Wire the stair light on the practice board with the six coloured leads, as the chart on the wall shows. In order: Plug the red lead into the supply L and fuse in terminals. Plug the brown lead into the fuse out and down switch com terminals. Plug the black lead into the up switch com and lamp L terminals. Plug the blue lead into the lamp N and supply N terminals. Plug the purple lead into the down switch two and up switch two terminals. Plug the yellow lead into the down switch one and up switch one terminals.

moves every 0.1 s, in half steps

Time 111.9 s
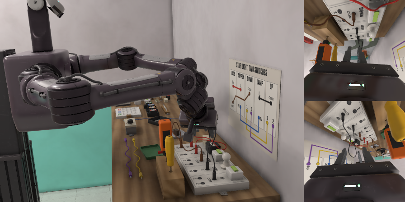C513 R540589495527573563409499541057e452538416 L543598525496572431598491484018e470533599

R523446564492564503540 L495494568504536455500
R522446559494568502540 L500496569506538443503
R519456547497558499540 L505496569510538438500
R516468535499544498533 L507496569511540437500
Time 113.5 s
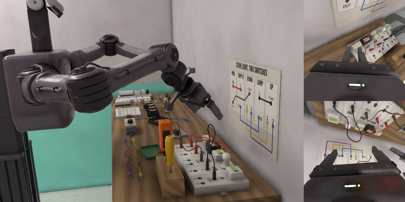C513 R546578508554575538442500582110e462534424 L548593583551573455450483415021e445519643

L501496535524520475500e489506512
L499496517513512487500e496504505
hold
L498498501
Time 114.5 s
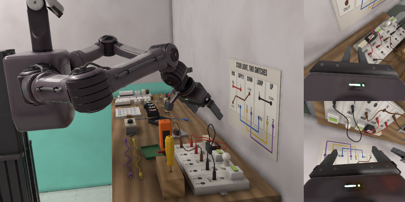C513 R546578508554575538442500582110e462534424 L549593588556572458440500420021e442520646

hold
hold
hold
B500502500
B500508500
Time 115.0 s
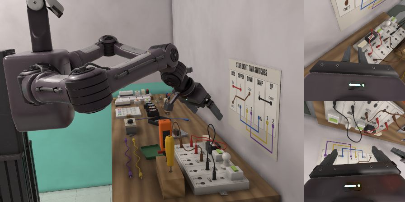C513 R546578508554575538442500582110e462534424 L549593588556572458440500420021e442520646

B500517500
B500526500
B500534500
B500541501
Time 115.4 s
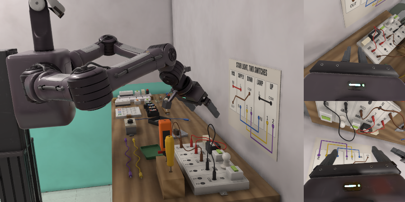C513 R544578518554575538442500582110e460534434 L548593598556572459440500420021e441520656

B500548501
B500554501
B500558500
B500561500
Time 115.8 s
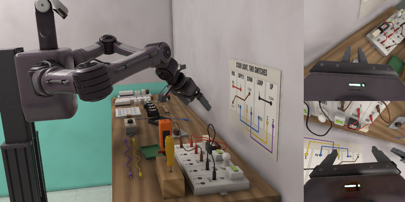C513 R541578542554575538442500581110e457534458 L544593621556572459440500420021e437520679

B500564501
B500565501
B500565501
B500563501
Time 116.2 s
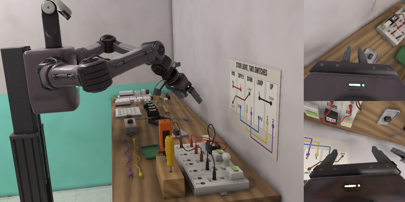C513 R537578571554575538442500581110e454534486 L540593650556572459441500420021e433520708

B500561501
B500557500
B500552500
R498498497 B500546501
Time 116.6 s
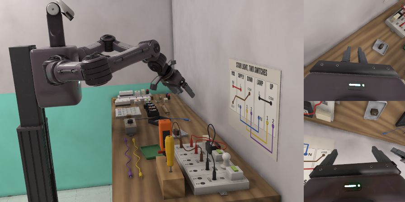C513 R534578596554575538442501581110e450534511 L536593676556572459441500419021e430520733

B500540501
B500533500
B500524500
B500515500
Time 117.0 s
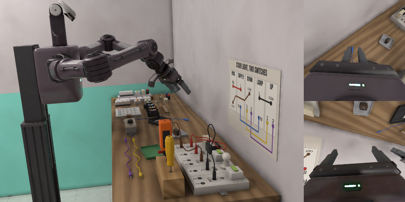C513 R532578612554575538442501581110e448534526 L534593692556572459441500419021e427520748

B500507500
hold
hold
hold
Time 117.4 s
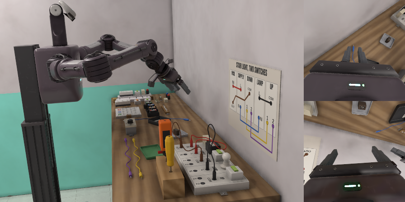C513 R532578612554575539442500581110e448534528 L534593692556572459441500419021e427520749

hold
hold
L498506501
L497518499
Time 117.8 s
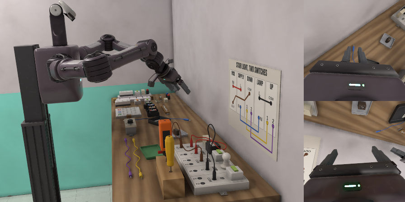C513 R531578613554575539442500581110e448534528 L534593693556572459441500419021e427520749

L497548499500502500500
L497578499
L500598500
L501606502e523568492
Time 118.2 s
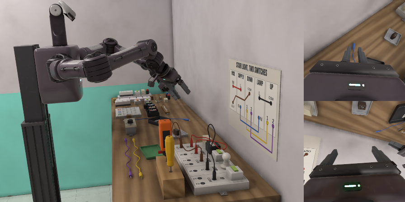C513 R531578613554575539442500581110e448534528 L534606692555572458440500420021e431528749

L498594501
L496574501
L497540499
L498516501
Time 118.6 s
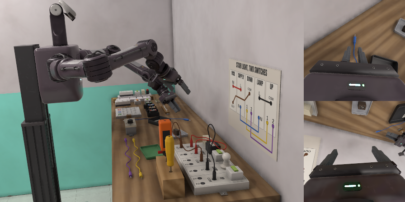C513 R532578613554575539442500581110e448534528 L534626692555572458440500420021e434538747

hold
hold
L497498499
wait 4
L501502497
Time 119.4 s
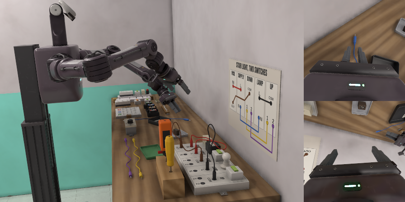C513 R531578613554575539442500581110e448534528 L535626692556572458440500420021e434538747

L507506493
L520514482
L530522476502502499500
L532530472
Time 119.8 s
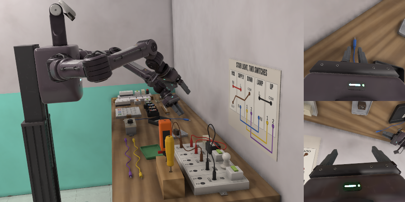C513 R531578613554575539442500581110e448534528 L540631688555572458439500420021e438541742

L532528472
L525524479
L516516487
L507508493
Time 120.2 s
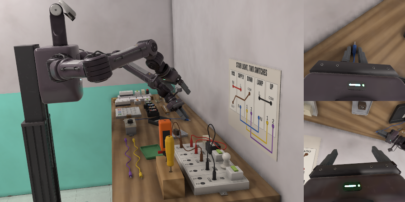C513 R532578613554575539442500581110e448534528 L545636684555572458439500420021e443546735

L501504497
hold
hold
L498498501500500500478
hold
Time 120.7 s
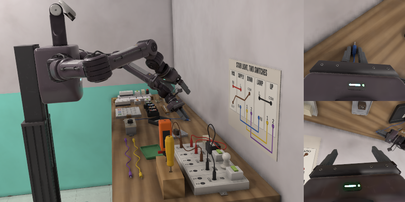C513 R531578613554575539442500581110e448534528 L545636684555572458439500420021e444547734

hold
hold
hold
hold
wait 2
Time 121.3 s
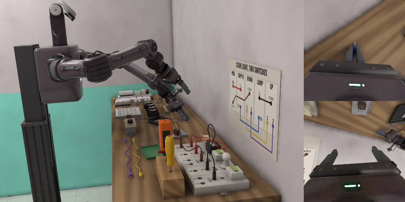C513 R531578613554575539442500581110e448534528 L546636684555572458439500420010e444547734

L497490499
L496476501
L494446502
L489420502
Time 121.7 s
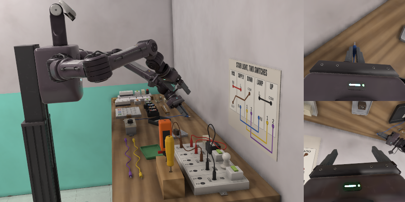C513 R532578613554575539442500581110e448534528 L545628684556572458440500420010e443543736

L471400503
L448394505e459436546
L429396509e448434549
L418406511
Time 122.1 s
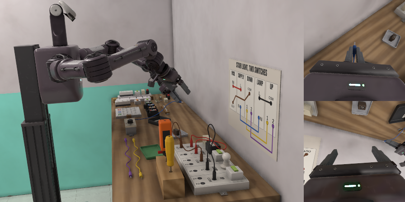C513 R531578613554575539442500581110e448534528 L533606685556572459440501420010e433529746

L416412510
L415414508
L415414508
L415414508498500501500
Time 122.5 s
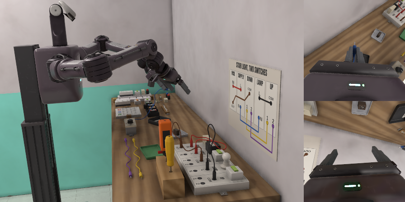C513 R531578613554575539442500581110e448534528 L517589687556572458440501420010e417522757

L415410508493494504500
L413408510488488510500
L415400508478476517500e431490519
L416392507469466525500
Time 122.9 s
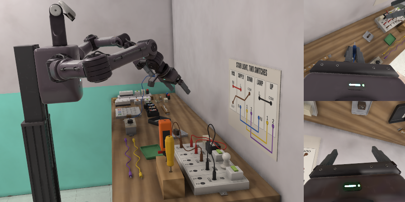C513 R531578613554575539442500581110e448534528 L496566689556571457452485414010e399520764

L423382503464460529500
L440378499462456530500
L481390486462456533500
L526408471462458533500
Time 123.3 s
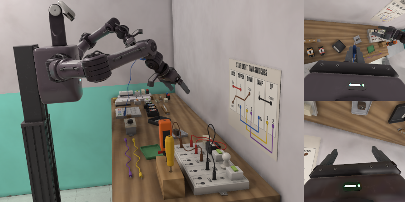C513 R531577613554575538442500581110e448534528 L488541688554571454487453413010e393517764

L574428456462458533500e572434457
L605440448462456533500e590434441
L618446443463456531500e601444428
L618446443462458530500e602456418
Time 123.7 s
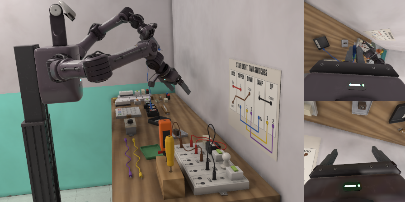C513 R532578613554575538442500581110e448534528 L511529677551571451529433432010e411503752

L609450447462458530500
L595456454465456530500
L571466465463456531500
L545476477463458531500
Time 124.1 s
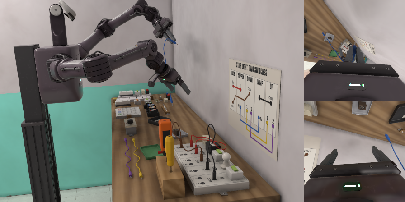C513 R532578612554575539442500581110e448534528 L530520667550569448563430466010e428498735

R496494508 L523486492464458533500
R492488517502498499500 L506492498465458535500
R485476536504492495500 L497496502465458535500
R481464555506488494500 L496498501465458535500
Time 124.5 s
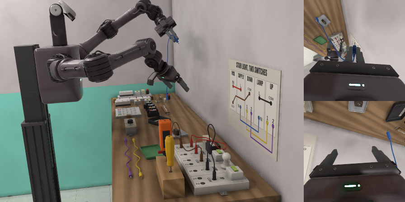C513 R530574618554573542439500579110e449534528 L532519666549569446584446507010e433500731

R479456569507488493500 L497500502465458535500
R477452578507486493500 L497500502465460535500
R475448581508486490500 L497500502465460538500
R475450579508486490500e521482529 L496498501467460536500
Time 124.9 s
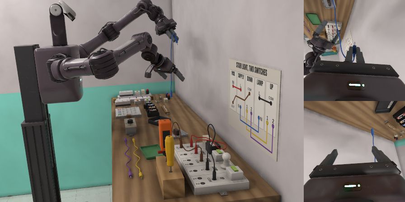C513 R525564635554567552431500572110e453532534 L532519666547567443587478545010e436504731

R477452570509486492500e519486526 L494498499472466533500
R479458562507488493500e519492526 L494498499477472527500
R484472542506492494500 L496498498487482516500
R491484523 L497500499494492506500
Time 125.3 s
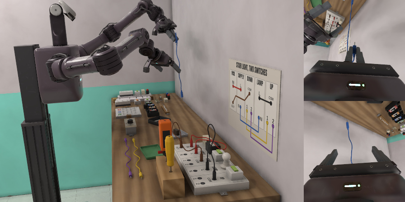C513 R522557646553562558426500567110e457529538 L532519666546567442579499562010e437506731

L497498499497498502500
hold
hold
hold
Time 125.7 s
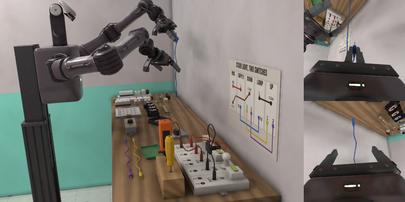C513 R522556647553562559426500567110e457529539 L532519666546567441579501562010e437506731

hold
hold
hold
hold
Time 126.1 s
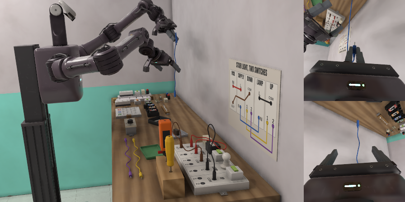C513 R522556647553562559426500567110e457529539 L532519666546567441579500562010e437506731

hold
hold
hold
hold
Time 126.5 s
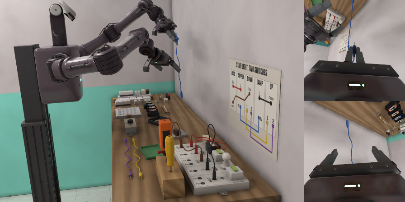C513 R522556647553562559426500567110e457529539 L532519666546567441579500562010e437506731

R503498508
R511500517
R531504540
R550506561500498500460
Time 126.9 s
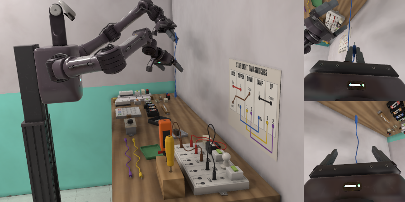C513 R527557653552562559425500567110e460529543 L532519666546567441579500562010e437506731

R560508573500498500460
R560508573502500499460e535494582
R546504556
R531498530501500497500
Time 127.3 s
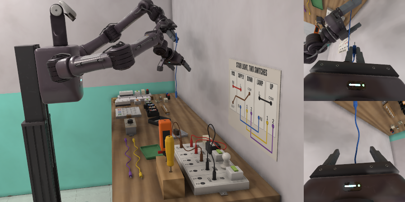C513 R539559666552562559425500566090e467528559 L533519667546567441579501562010e437506731

R523498502501500497460
R519502485500500500460
R521510477501500502460
R518520476501500504460
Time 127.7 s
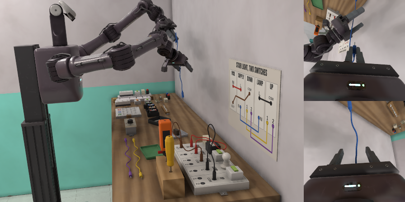C513 R544561663551562559425499566070e468528560 L532519666546567441579500562010e437506731

R504534473499500513460
R490544473496498519461
R481550474495498525500
R478550478495500525500
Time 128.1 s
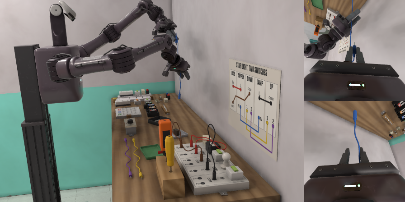C513 R543571658541571558425489566030e468531560 L532519666546567441579500562010e437506731

R484550487497500517500
R492548496e502512503
R496544498e502512503
R496536498e502516503
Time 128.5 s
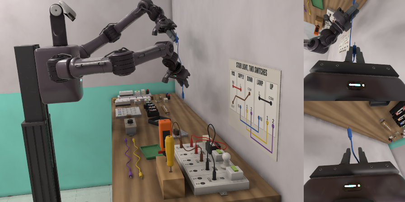C513 R541581657537573557426486566024e468534559 L532519666546567441579500562010e437506731

R496526498e502516503
R497514499500500500500
hold
hold
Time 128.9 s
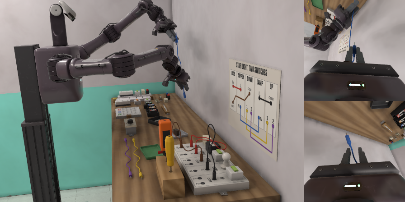C513 R541584657537573557426486566024e468536559 L532519666546567441579500562010e437506731

hold
hold
hold
hold
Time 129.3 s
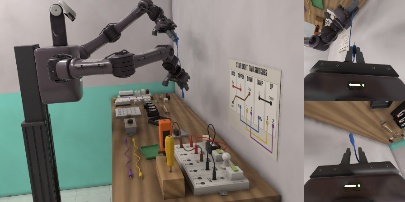C513 R541584657537573557426486566024e468536559 L532519666546567441579500562010e437506731

hold
hold
hold
hold
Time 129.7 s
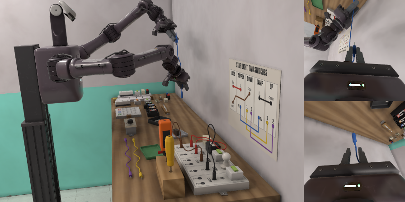C513 R541584657537573557426486566024e468536559 L532519666546567441579500562010e437506731

hold
hold
hold
hold
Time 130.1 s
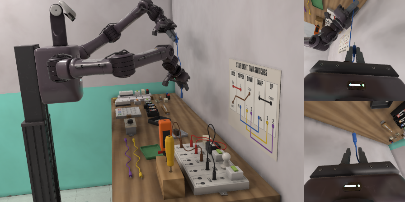C513 R541584657537573557426486566024e468536559 L532519666546567441579500562010e437506731

hold
R494502499
R489506498498500501500
R481516496
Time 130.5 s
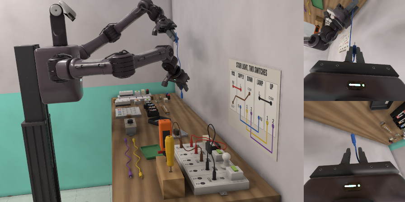C513 R540585657536574557426486566024e468536559 L532519666546567441579500562010e437506731

R476526497498500501500
R480532494
R487532494498500501500
R491522497
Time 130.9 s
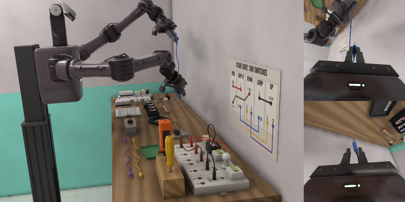C513 R537592656536575556426486566024e467539556 L532519666546567441579500562010e437506731

R494510499
R497502499
hold
R497498499500500500476
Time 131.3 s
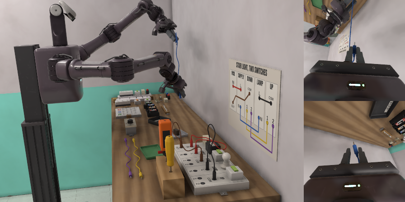C513 R536593656536575556426486566024e467540556 L532519666546567441579500562010e437506730

hold
hold
hold
hold
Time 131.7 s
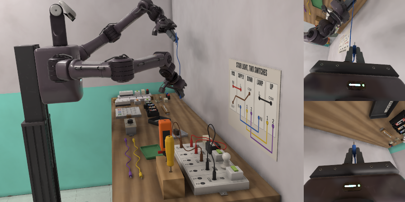C513 R536593656536575556426486566011e467540556 L532519666546567441579500562010e437506731

hold
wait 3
B500497500
B500491500
B499482499
